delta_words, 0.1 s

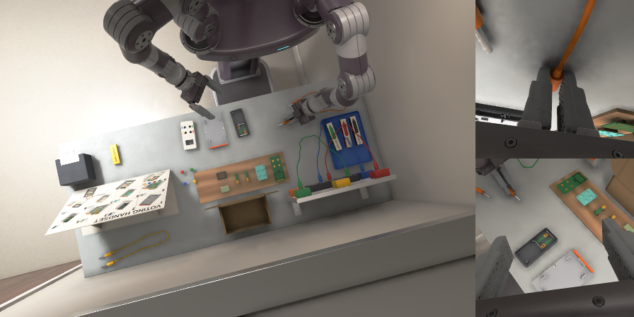R -69 1108 288, 68 63 -38, -31 -23 -92, 94. L 235 1378 282, -49 84 -23, 42 0 -91, 13. Base. Camera 1396, 1 100 9, 100 -1 0

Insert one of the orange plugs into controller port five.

R right 0 L right 0 tipaway 0 close 13 B500500500
